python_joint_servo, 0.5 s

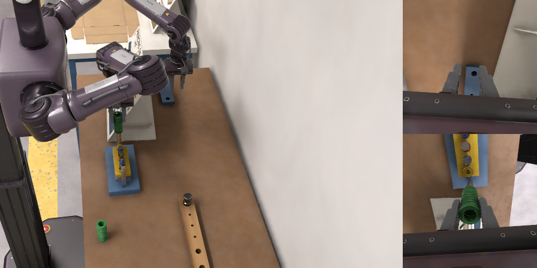R joints 109 -4 -106 114 -66 10 118, 284 75 189, 0 0 -100, -100 -1 0, 30. L joints 105 42 -125 86 -67 13 43, 536 283 151, 0 0 -100, -100 0 0, 29. Torso joints 850. Base. Camera 224 -1217 1401, 20 68 -70, 98 -20 8
right.servo_j([1.907, -0.078, -1.857, 1.992, -1.154, 0.176, 2.052])
right.gripper.move(0.030)
left.servo_j([1.841, 0.739, -2.176, 1.503, -1.161, 0.224, 0.749])
left.gripper.move(0.029)
torso.move(0.850)
base.move(0.000, 0.000, 0.000)

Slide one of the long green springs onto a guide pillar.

right.servo_j([1.781, -0.138, -2.006, 1.915, -1.068, 0.040, 2.011])
right.gripper.move(0.000)
left.servo_j([1.839, 0.739, -2.176, 1.503, -1.159, 0.222, 0.750])
torso.move(0.851)
